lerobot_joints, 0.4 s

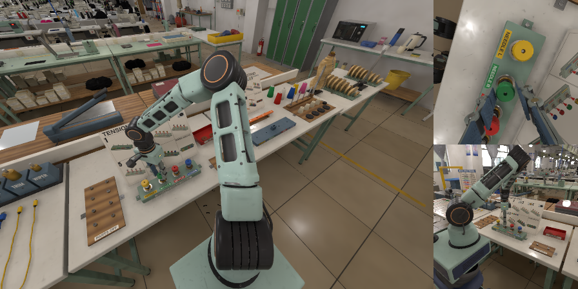R joints 34 51 59 110 -57 54 -72, 486 84 102, 1 0 -100, 81 59 1, 39. Torso joints 387. Base. Camera -13 90 725, 58 -39 -71, -56 -83 0
{"j1.pos": 33.8, "j2.pos": 51.4, "j3.pos": 59.4, "j4.pos": 110.2, "j5.pos": -56.8, "j6.pos": 53.6, "j7.pos": -71.9, "grip.pos": 28, "t1.pos": 387.1, "forward.pos": 0.0, "left.pos": 0.0, "turn_left.pos": 0.0}

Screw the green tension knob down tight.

{"j1.pos": 37.8, "j2.pos": 58.4, "j3.pos": 67.2, "j4.pos": 110.0, "j5.pos": -64.5, "j6.pos": 60.6, "j7.pos": -120.6, "grip.pos": 19, "t1.pos": 387.0, "forward.pos": 0.0, "left.pos": 0.1, "turn_left.pos": 0.0}
